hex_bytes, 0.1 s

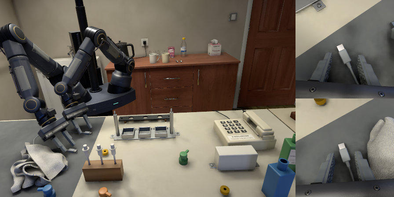R -369 507 657, 58 76 -31, -48 1 -88, 35. L -336 508 786, 46 78 -43, -69 0 -73, 44. Base. Camera 1333, -3 42 91, 100 6 0

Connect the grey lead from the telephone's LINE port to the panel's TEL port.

7FC80382D800800800AEE80080082B800800800997800800800
